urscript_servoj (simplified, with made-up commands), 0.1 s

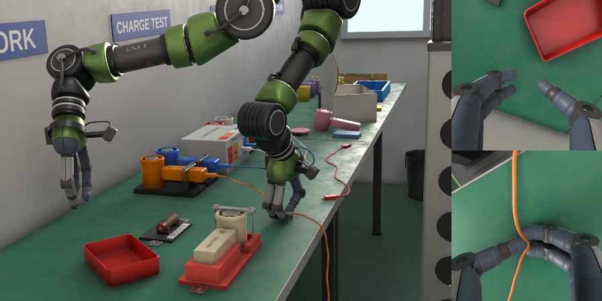R joints -70 25 30 0 -95 0, 214 135 801, 0 0 -100, 34 94 0, 0, tips 0 -7 129, 12 4 131, -12 4 131. L joints 14 20 60 -40 -86 -80, 536 410 916, -1 -1 -100, -34 94 0, 24, tips 0 21 146, 12 -20 146, -12 -21 147. Torso joints 835. Base. Camera -116 1325 1263, 35 -90 -24, -94 -35 -5
right: servoj([-1.2139, 0.4315, 0.5274, -0.0028, -1.6589, -0.0066])
right: rq_move(255)
right: set_thumb([0.000, -0.007, 0.129])
right: set_index([0.012, 0.004, 0.131])
right: set_middle([-0.012, 0.004, 0.131])
left: servoj([0.2493, 0.3516, 1.0446, -0.6924, -1.5073, -1.3882])
left: rq_move(206)
left: set_thumb([0.000, 0.021, 0.146])
left: set_index([0.012, -0.020, 0.146])
left: set_middle([-0.012, -0.021, 0.147])
set_torso([0.835])
set_base([0.000, 0.000, 0.0000])

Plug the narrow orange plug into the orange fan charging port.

right: servoj([-1.1811, 0.3080, 0.8156, -0.0342, -1.7879, -0.0434])
right: set_thumb([0.000, -0.001, 0.126])
right: set_index([0.012, -0.002, 0.128])
right: set_middle([-0.012, -0.001, 0.128])
left: servoj([0.2483, 0.3511, 1.0458, -0.6927, -1.5084, -1.3876])
left: rq_move(205)
left: set_index([0.012, -0.019, 0.147])
left: set_middle([-0.012, -0.020, 0.147])
